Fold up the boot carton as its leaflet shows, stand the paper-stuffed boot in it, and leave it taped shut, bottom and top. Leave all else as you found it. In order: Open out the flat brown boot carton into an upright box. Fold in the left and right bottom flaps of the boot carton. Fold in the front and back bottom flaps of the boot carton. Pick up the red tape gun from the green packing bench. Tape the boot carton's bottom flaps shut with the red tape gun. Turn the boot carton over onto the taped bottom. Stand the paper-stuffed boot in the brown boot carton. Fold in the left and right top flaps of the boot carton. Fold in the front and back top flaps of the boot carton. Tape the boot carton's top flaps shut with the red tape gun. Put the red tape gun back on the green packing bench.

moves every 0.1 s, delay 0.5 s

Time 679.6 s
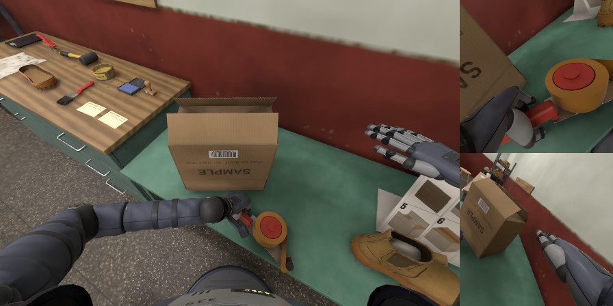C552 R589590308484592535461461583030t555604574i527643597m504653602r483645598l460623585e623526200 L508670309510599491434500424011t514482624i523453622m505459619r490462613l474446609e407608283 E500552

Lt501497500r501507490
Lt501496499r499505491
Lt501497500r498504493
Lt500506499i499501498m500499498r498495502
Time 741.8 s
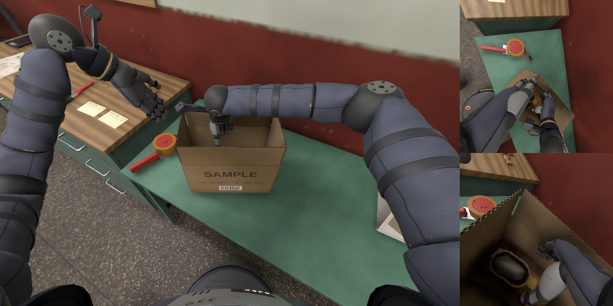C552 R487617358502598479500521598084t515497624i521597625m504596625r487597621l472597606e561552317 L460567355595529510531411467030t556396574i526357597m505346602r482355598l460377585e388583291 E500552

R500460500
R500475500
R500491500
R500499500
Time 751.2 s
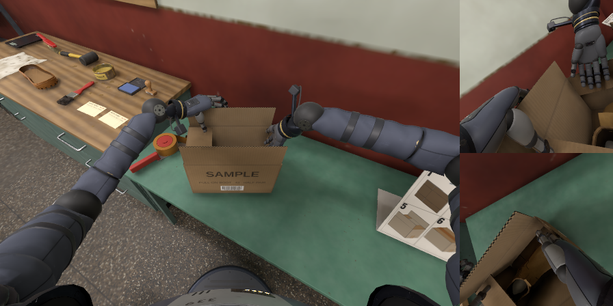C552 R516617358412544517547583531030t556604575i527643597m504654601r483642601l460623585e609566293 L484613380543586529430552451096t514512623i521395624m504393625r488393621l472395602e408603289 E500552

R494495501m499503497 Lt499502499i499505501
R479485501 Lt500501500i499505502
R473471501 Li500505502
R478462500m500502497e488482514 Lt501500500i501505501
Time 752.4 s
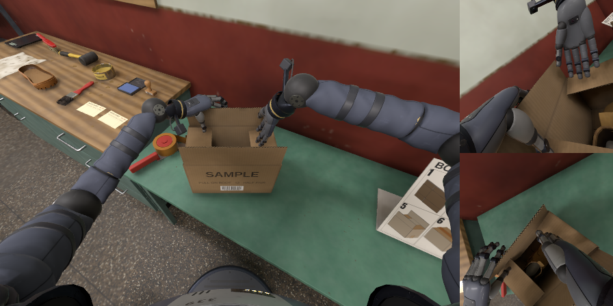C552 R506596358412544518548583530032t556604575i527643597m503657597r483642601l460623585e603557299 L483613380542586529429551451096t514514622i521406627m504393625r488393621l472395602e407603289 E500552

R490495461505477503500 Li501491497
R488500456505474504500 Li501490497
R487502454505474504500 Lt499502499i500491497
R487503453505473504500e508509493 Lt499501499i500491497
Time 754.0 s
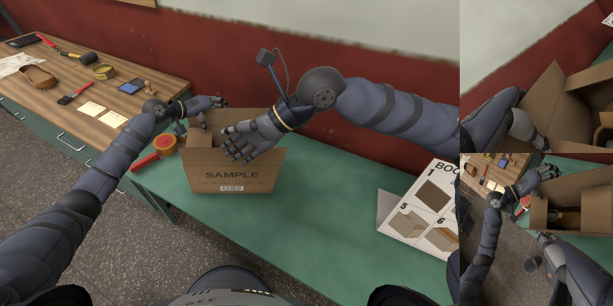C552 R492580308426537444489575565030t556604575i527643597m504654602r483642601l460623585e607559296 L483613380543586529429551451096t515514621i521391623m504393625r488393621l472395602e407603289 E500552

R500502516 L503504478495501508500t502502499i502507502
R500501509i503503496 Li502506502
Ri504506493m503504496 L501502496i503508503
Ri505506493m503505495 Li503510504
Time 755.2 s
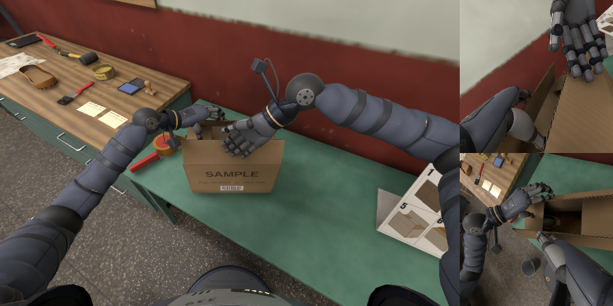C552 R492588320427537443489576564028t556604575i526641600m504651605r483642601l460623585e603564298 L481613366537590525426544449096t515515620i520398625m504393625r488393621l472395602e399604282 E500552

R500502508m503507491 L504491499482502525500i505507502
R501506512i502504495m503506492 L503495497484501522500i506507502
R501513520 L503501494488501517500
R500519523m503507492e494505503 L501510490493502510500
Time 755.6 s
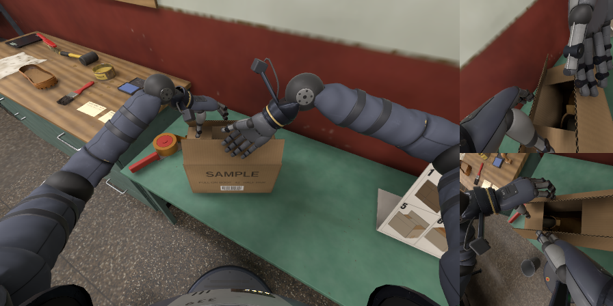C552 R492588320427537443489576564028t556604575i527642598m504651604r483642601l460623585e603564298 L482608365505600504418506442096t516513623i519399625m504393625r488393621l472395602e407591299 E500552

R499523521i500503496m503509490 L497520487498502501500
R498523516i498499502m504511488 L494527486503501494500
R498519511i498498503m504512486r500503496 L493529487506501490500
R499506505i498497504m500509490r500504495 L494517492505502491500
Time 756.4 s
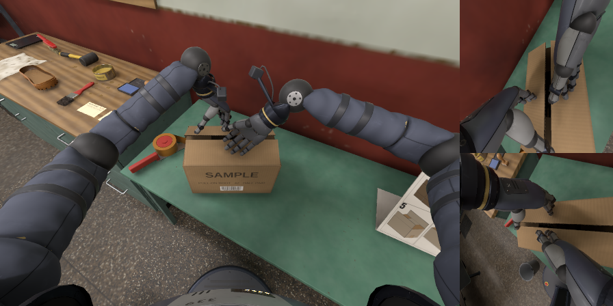C552 R492597330427537443489576564030t556604575i529646592m507650604r482641603l460623585e600568300 L482609360469593480424463446096t515513623i522398625m504393625r488393621l472395602e420579310 E500552

R499459505500500500500m497502497 L499460494i500501500
R500467506m498497504 L499467494i497498500
R500483503m499495506 L500483496i496492499
R500495501m500495507 Li497492498
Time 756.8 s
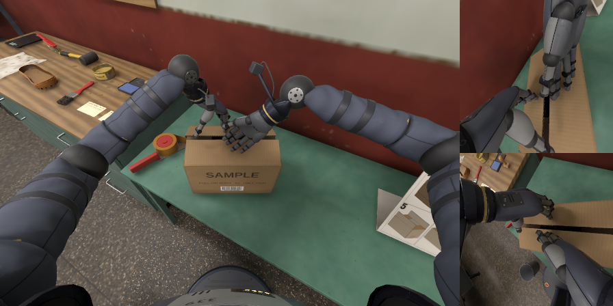C552 R492592329426538444489575565032t556604575i527644596m508658596r483642601l460623585e601566299 L481607359478596485420473445096t515513623i525402626m504393625r488393621l472395602e415581307 E500552

Rm500496505 Li498494498
hold
hold
hold
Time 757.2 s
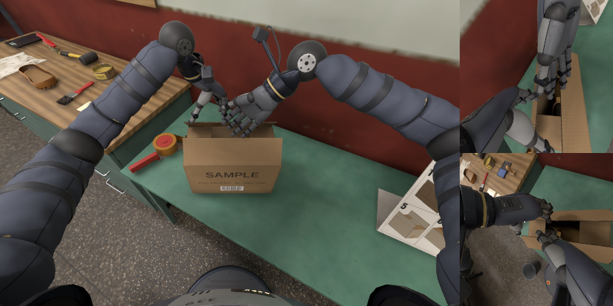C552 R493576331426538444489575565033t556604575i527643597m504660593r482643601l460623585e599558302 L481591358477596485421473446096t515513623i524403626m504393625r488393621l472395602e416573311 E500552

R500501500
R500501500
hold
hold
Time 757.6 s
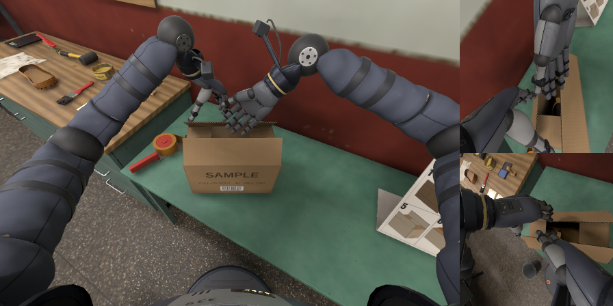C552 R493575331426538444489575565030t556604575i527643597m504654601r482643601l460623585e599558302 L481590357477596484421472446096t515513623i521395624m504393625r488393621l472395602e416572311 E500552

R500509503511497495500e498493502 L476497494503488498500t500497501i500506501m500504500r500505500l500502501
R500517507522493491500e499489502 L452495488506476495500t500488501i500516501m500512500r500513500l500509505
R498519508525492489500e499491502 L442498487508472495500i500515501m500512500r500513500
R497519506524493489500 L445504490507472496500t499487500i500513500m500512500r500513500l500507503
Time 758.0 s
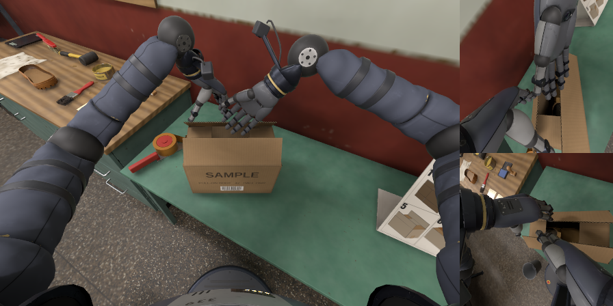C552 R492575331426537444489575565030t556604575i527643597m504654602r482643601l460623585e599558302 L481590357477596484421472446096t515513623i521395624m504393625r488393621l472395602e416572311 E500552

R500520507524493490500 L449510495506472496500t499488500i500513500m500512500r500513500l501510503
R503520508524493490500 L453516499505472496500t500487500i500511500m500512500r500513500l500512502
R503520508524493490500 L455522502505472497500t500488500i500505500m500512500r500506500l500511501
R500520507524493490500 L454527504505472497500t500497500i500501500m500501500r500505500
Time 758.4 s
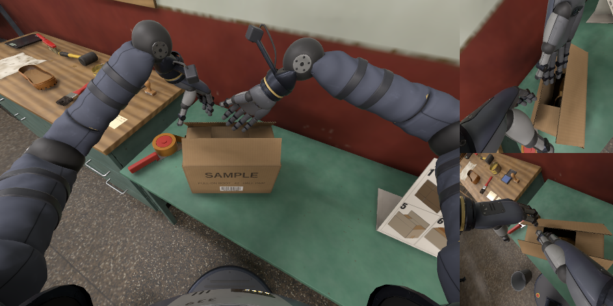C552 R493580333434554448490562578030t556604575i527643597m504654602r482643601l460623585e598556302 L468589354485598486434479428086t516505625i521406625m504401625r488402621l472401605e405575306 E500552

R499521506524493489500 L455532507505472497500t501488499i500508499m500502499
R500521505523493490500 L457536510504472497500t500501500i500501500m500501500
R501520506522493491500 L461540513503472497500t501490499i500505500m500506500
R502519506521493491500 L465543515503473497500t500502500i500497500m500503500
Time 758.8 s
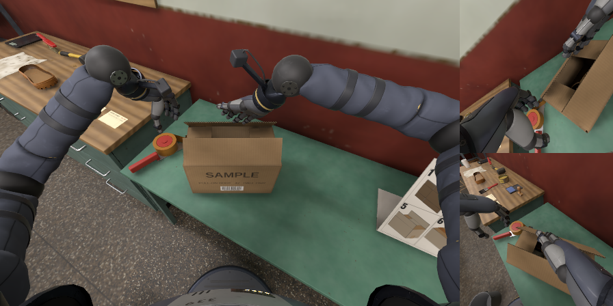C552 R494590337449579466488533594030t556604575i527643597m504654602r482643601l460623585e597554303 L447594353496600491468490406056t515490624i521421625m504416625r488418621l473416610e387580292 E500552

R501519505521494491500e497509501 L467544516504475498500i500498500m500502500
R500518505520494492500e495509501 L468545517503476498500
R500518505519494492500 L469548519503476497500
R500519505518494492500 L472549520503477496500
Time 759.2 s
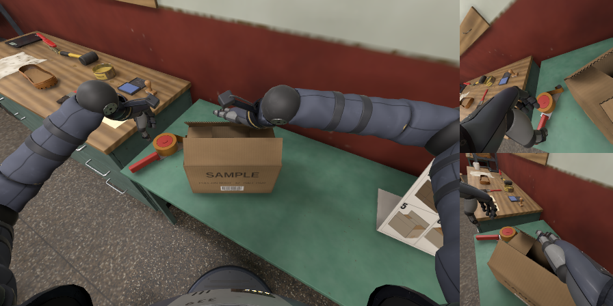C552 R495599341465593492480501598030t556604575i527643597m504654602r482643601l460623585e597556304 L429608357504600497510497401045t515483624i521425625m504420625r488421621l473420610e379585278 E500552

R501523505515496494500 L479542518502481497500
R501528506511497495500 L485531513502486498500e512510505
R501535507506498497500 L493516507
R500539507e495521496 L498505502501498500500
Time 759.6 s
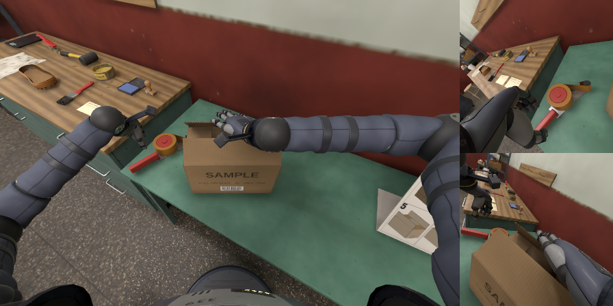C552 R495607344477596518470476592030t556604575i527643597m504654602r482643601l460623585e595560304 L415627365508600504545500411045t515483624i521423625m504423625r488422621l473420610e379592272 E500552

R501539505e495519496
R501536503t501499501e495516497
R501534502t502498502r500502497e495517496
R501530502t502498503i500499502e495516496
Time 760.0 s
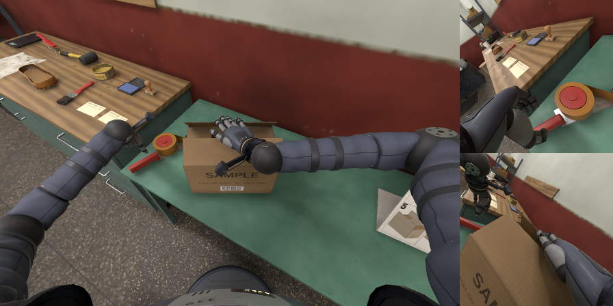C552 R495618347484592535461461584030t556604575i527643597m504654602r482643600l460623585e593568303 L406643371511599509566500425045t515483624i521423625m504423625r488422621l473420610e385598273 E500552

R501522500t501498503r500501497e497509498 L500500501
R502515500t503497503r501497502
Rt505496503i499497503m500498502r500499499
Rt504497503i499497503m501498503r500496502l500499501
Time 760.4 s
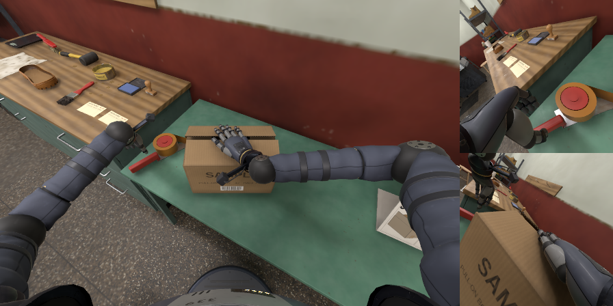C552 R495631350483592537461460583028t553606573i527645595m504654602r482644599l460623585e591576302 L406644371511599510567500425045t515483624i521423625m504423625r488422621l473420610e385599273 E500552

Rr500500498
Rt503498503i499495505m500497504r500499498
Rt505497503r499501496
Rt505496503m500496505r499500500 L500501502
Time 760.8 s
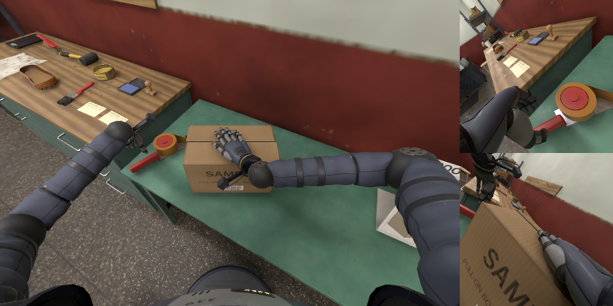C552 R495635351482591539462458582030t552605573i527646594m504655600r483646597l460623584e591580301 L406644372511599510566500425045t515483624i521423625m504423625r488422621l473420610e386599274 E500552

Rt505496503m500496505r499502499
Rt505497502i499495506m500495505r500499504
Rr500499502l500498502
Rt505497501i499494507m500495505r501498504
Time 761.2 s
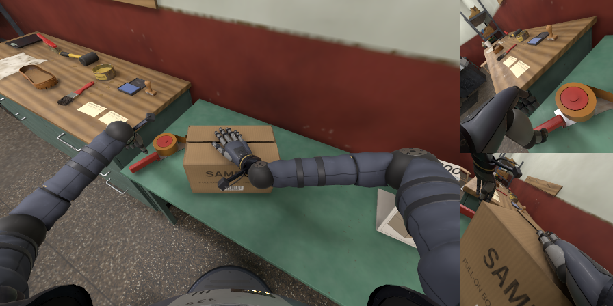C552 R495636351482591539461458582031t554605574i527646593m504656600r483646594l460624584e591580301 L406644372511599510566500425045t515483624i521423625m504423625r488422621l473420610e385599274 E500552

Rt505497502r500499502 L500509501
Rt505497501i498494508m500495506r501498503l500498502 L500524501
R501509499i498493508l500498502 L500537501
Rt504497502i498492509m499495506l500498503 L500540501
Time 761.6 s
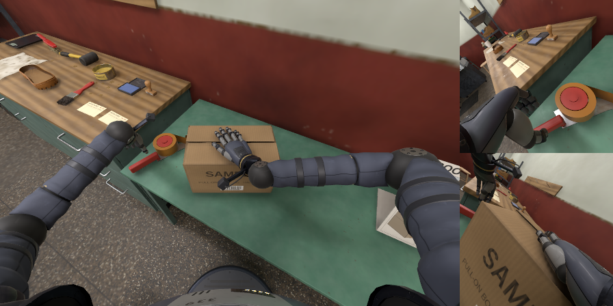C552 R495636351482591539462458582032t555604575i527646594m505655600r482647595l460623584e591580301 L406644372511599510566500425045t515483624i521423625m504423625r488422621l473420610e386599274 E500552

Rt504498501i498493508m499495506 L500537501
Rr500498501l500499501 L500533501
L500527501500499501500
Ri498493507l499500500 L500522501
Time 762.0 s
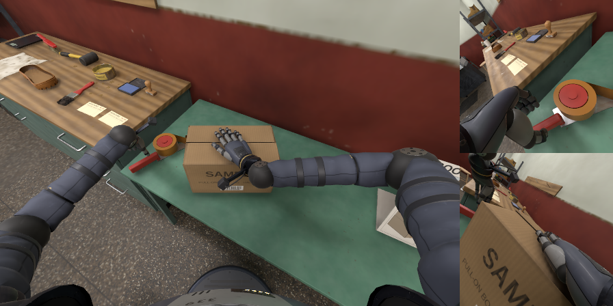C552 R495636351482591538461458582031t556603575i527645595m505654601r482646596l460622585e591580301 L406650372511599510566500425045t515483624i521423625m504423625r488422621l473420610e387600274 E500552

Rm500496504r500498502l500501500 L500515501500500500500
Rt503498501
Ri498495506l500501499
Rt502498501i498494506m500495505 Lm500499501
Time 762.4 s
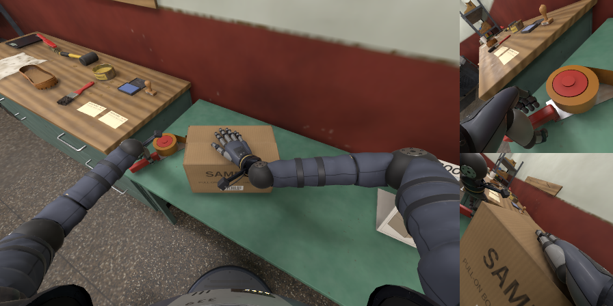C552 R495636351482591538461457582030t556604574i527643597m504654602r482645597l460621587e591580301 L406665372511599509566500425045t515483624i521423625m504423625r488422621l473420610e391605273 E500552

hold
Ri498492507 Lt500496500i500504500m500504501r500505500l500503500
Ri498495505r501498503
Rt500499502 Lt500496500i500504500r500505500l500503500
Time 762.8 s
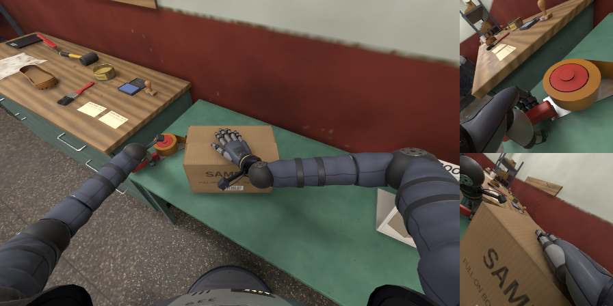C552 R495636351482590538461457582030t557604574i527643597m504653602r482644597l460622586e591580301 L406669373510599510567501426045t515483624i521423625m504423625r488422621l473420610e394607273 E500552

Lt500497500i500504500m500505500r500504500l500503500
Ri499495505r500499501 Lt500497500i500504500m500505500r500504500l500504500
Rt502498502 Lt499497500i500504500m500505500r500504500
Lt499497500i500504500m500505500r500504500l500504500
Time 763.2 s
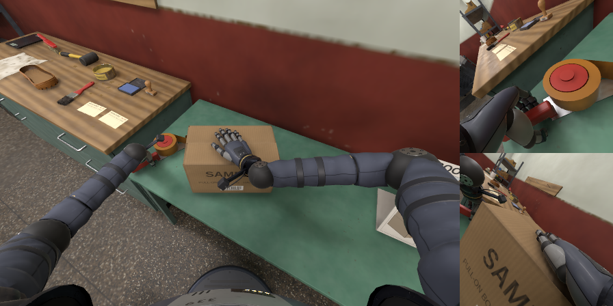C552 R495636351482590538461457582030t556603574i527643597m504653602r482644597l460623585e591580301 L406669373510599510567501426042t515482624i521425625m504424625r488424621l473422610e394607273 E500552

Rm501495505 Lt500497500i500504500r500504500l500504500
Lt500497500i500504500m500504500r500504500l500504500
Rm501495506 Lt500497500i500504500m500504500r500504500l500505500
Rr501499502 Lt500497500i500504500r500504500l500505500
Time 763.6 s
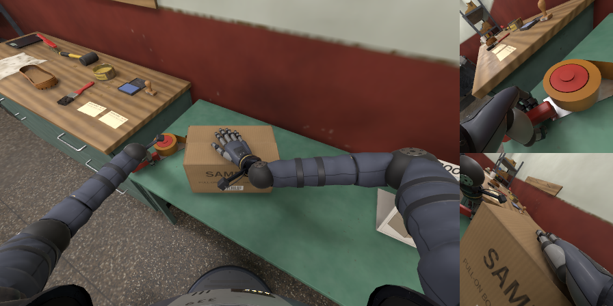C552 R495636351482591538461458582030t556604574i526643597m504653602r482645597l460623585e591580301 L406669373510599510567501426034t516478624i521430625m504427625r488430621l473426610e394607273 E500552

Rt501499502 Lt500496500i500504500m500504500r500504500l500506500
Rt500499502 Lt500496500i500504500m500504501r500504500l500506500
Rt499499502i499495506r500500501 Lt500501500i500504500r500504500l500506500
Li501500500m500503501r500504500l500506500
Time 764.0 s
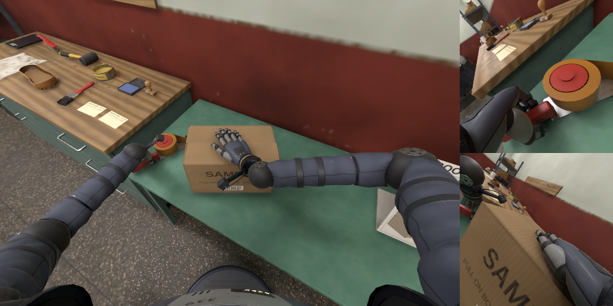C552 R495636351482591538461458582030t556603574i527643597m504653601r482645597l460623585e591580301 L406669373510599510567501426026t515474624i521435625m504431625r488435621l473431610e394607273 E500552

Rt499499502r500499501 Lm500504501r500499500l500506500
Rt498500502 Lm500505500l500503500
Rt497500502i499495505r500499502 Li500499500m500505500l501500499
Rt496500501r500499500 Lm500505500
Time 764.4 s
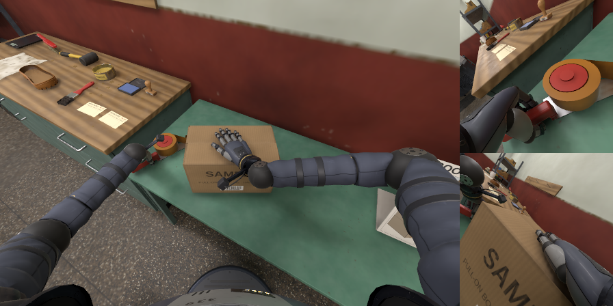C552 R495636351482591538461458582030t556604574i527643597m504654602r483645597l460623585e591580301 L406669373510599510567501426020t515472625i521439626m504435625r488439622l472438610e394607273 E500552

Rt497500501r500499501 Lm500504501
Rt496500501r500500499 Lm500504501
Ri500495505r500499501 Lt500491498i499503499m500500499r500501500
Rt497500502 Lt502478494i499510497m500503498r500502499
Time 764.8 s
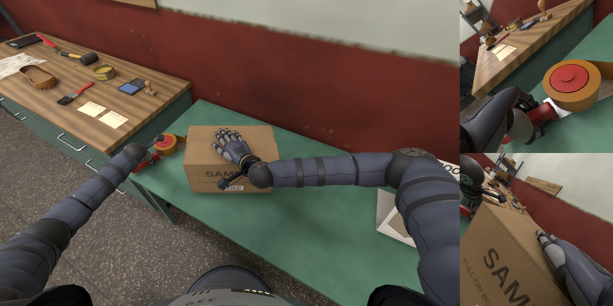C552 R495636351482591539461458582030t555604575i526643597m504653602r483645598l460623585e591580301 L406669373510599510567501425021t515475625i522439625m504439625r488439622l472442610e394607273 E500552

Rt498500502m502494506 Lt503468489i499515495m500506497r500504499l500501500
Lt504468487i499515494m500509496
Rt496501501 Lt503470488i499516493m500510496r500503499l500503499
Li500518493r500503499l501504499
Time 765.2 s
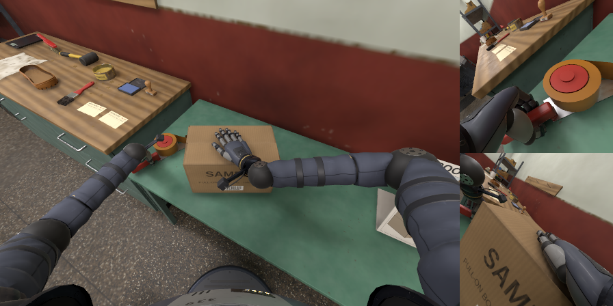C552 R495636351482591538461458582029t553604574i526643597m504654602r482645597l460623585e590580301 L406669373510599510567501425020t515476625i521438625m504443626r488438622l473442609e394607273 E500552

Rt497500501r500498502 Lt500488496i500513495m500502500r500504499l500501500
Lt500495499i500511496m500499501l500499501
Ri501495505 Lt499496500m500500501
Rt497500502 Li500512496l500501500
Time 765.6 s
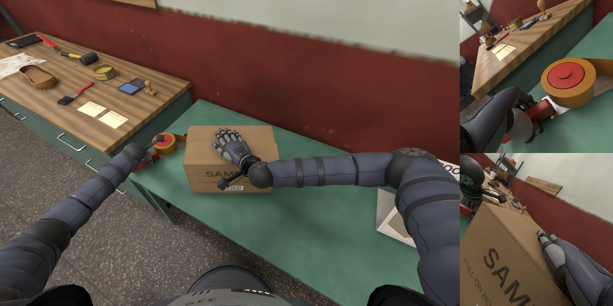C552 R495636351482591538461458582029t553605575i526643597m504654602r482645597l460623585e590580301 L406670372510599509566500425004t516463622i520442624m504446623r488442621l472440609e394607273 E500552

Rr500498502 Lt500492497m500501500
Ri500495506 Lt500488495i499514494m501502499r500499501
Rt498500501r500498503 Lt500485494i499515493m501503499l500501500
Lt500485493i499516492r500500501
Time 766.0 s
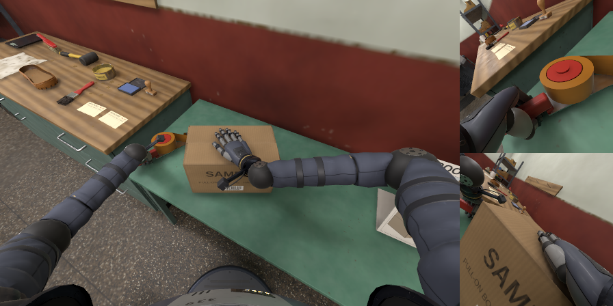C552 R495636351482591539461458582028t551605574i526643597m504654602r482645597l460623585e591580301 L406670372510599509567500426000t516456620i520446623m504450622r488446619l473442609e394607273 E500552

Lt501484493i500517493r500501500l500501500
Rr500498502 Lt498516501i501510495m500509493r501512494
Lt499520502i503511495m500511492r501511494
Lt499524503m500511492l500499500
Lt498523501m500510491
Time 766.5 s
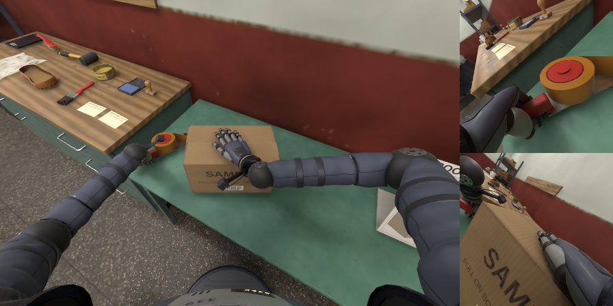C552 R495636351482591539461458582028t551605574i527643597m504653602r482645597l460623585e591580301 L406670372510599509567500426000t516457621i520446624m505451622r488446620l473444609e394607273 E500552

Lt499518501i500504498m500510491
Ri501495505m502494507 Lt500515500i500505497m501509490
Lt500507499m501508490
Lt501501499m501508489
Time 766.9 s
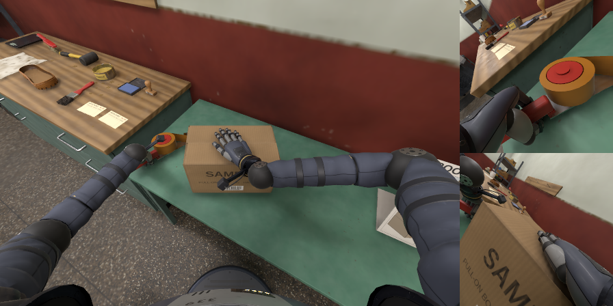C552 R495636351482590539461457582028t551605574i527643597m504653602r482645597l460623585e591580301 L406670372510599509567500426000t514471622i520455619m505460616r489456615l473445609e394607273 E500552

Rm502494506 Lt501494499m500507489
Ri500496505m502495505 Lt500494500m499506490
Lt500489500
Rm502494506 Lt501485499
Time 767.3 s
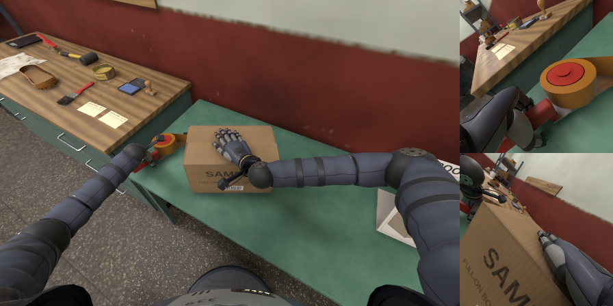C552 R495636351482591539461457582028t551605574i527643597m504654602r482645597l460623585e591580301 L406670372510599509567500425009t513489623i520460617m505471606r489457614l473443609e394607273 E500552

Lt502481498
Ri500495505 Lt502498500i500500498m500497499r502509493
Lt500509501i500502497r502510492
Lt498515501i500503497r502510492
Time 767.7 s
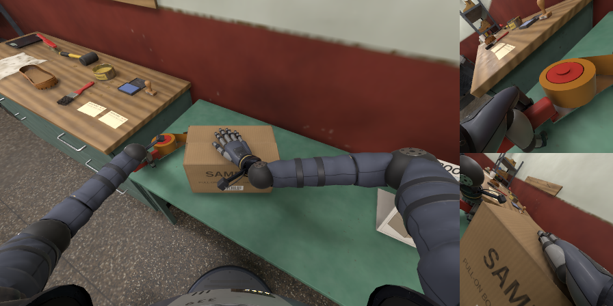C552 R495636351482591539461458582028t552605574i527644597m504654602r483645597l460623585e591580301 L406670372510599509567500426002t514487622i520461616m505478595r489457614l473443609e394607273 E500552

Ri500496504 Li500504496r501509491
Lt498510500m500499499r501508491
Lt497508499i499502497m500498499r501508490
Lt496504499i499501497r501505492
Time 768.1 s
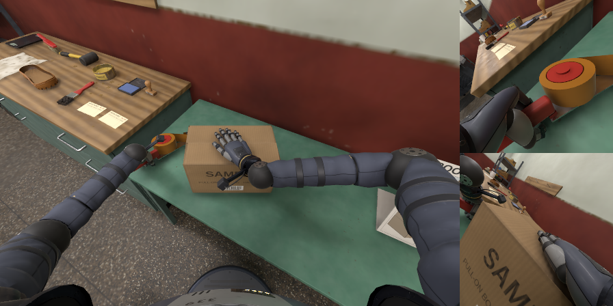C552 R495636351482591539461457582028t551605574i527643597m504653602r483645597l460623585e591580301 L406670372510599509567500426000t516476622i520462615m505476594r490462610l473443609e394607273 E500552

Rm502494507 Lt497499500i499501497r500503494
Lt498493500i500501497m500499500r500501495
Li500502496m500498499r500500496
Lt499496499r500500496
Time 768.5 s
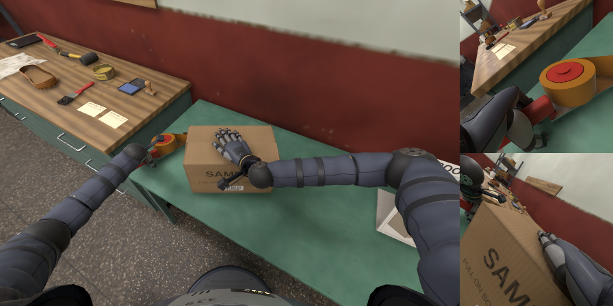C552 R495636351482591539461458582028t551605574i527643597m504653602r483645597l460623585e591580301 L406670372510599509567500426005t514490623i520466610m505474594r492474599l473443609e394607273 E500552

Rm502494506 Lt500501500i501502496m500498499r500500496
Rr499498502 Lt500503500i501502496r500500496
Rt498499502 Lt498498500i500501497m501502493r500499497
Lt498497500i499501496m501504490r500500496
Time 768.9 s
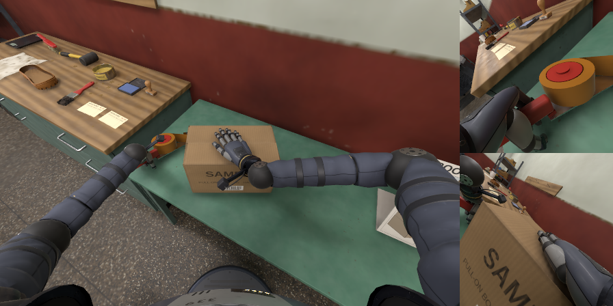C552 R495636351482591539461458582028t551605574i527643597m504654602r483645597l460623585e590580301 L406670372511599509567500426005t512489622i519467606m505472594r492478591l473443609e394607273 E500552

Rt497500502 Lt498494499m501504491r500500496
Lt497494499m500503490r500500496
Lt500496499m500503490r500499496
Rt498499502 Lt501497500
Rt499499501 Lm499501492r500499497
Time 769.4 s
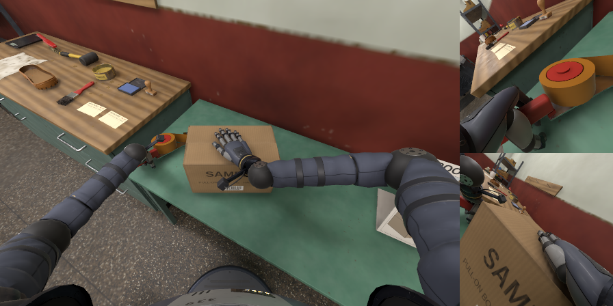C552 R495636351482591539461458582028t551605574i527643597m504653602r482645597l460623585e591580301 L406670372510599509567500426003t511488622i520469602m505471591r492477585l473443609e394607273 E500552

Lt501497499r499499497
Rt500499501 Lt501498499r499499497
Rr500499502 Lr499499496
Rm501494507
